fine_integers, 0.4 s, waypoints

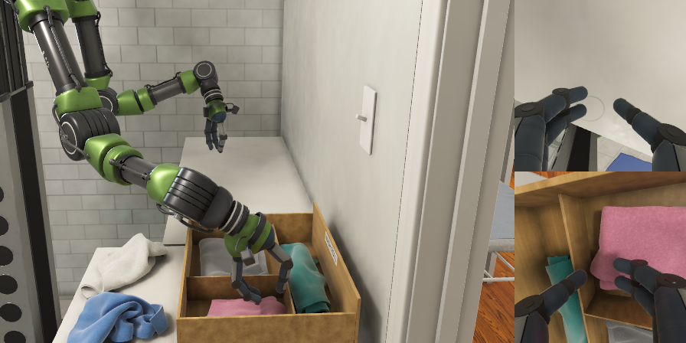R 577 -631 78, 31 0 -95, -95 -1 -31, 30, tips 0 -24 146, 12 23 147, -12 24 147. L 481 188 118, 2 -3 -100, 42 -91 4, 29, tips 0 24 145, 12 -23 146, -12 -23 147. Base. Camera 494 -1484 602, 7 94 -32, 100 -7 1
57733,-63140,7835,-20580,20448,-3234,3005,0,-2386,14573,1152,2301,14678,-1152,2356,14656,48077,18798,11779,30338,6674,163,2947,0,2378,14537,1152,-2276,14620,-1152,-2283,14655,0,0,0

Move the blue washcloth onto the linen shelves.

51481,-63292,14276,-22043,22011,-319,3032,0,-2347,14564,1152,2351,14688,-1151,2388,14690,48081,18802,11783,30324,6671,163,2960,0,2402,14543,1151,-2279,14610,-1151,-2271,14627,1,3,2
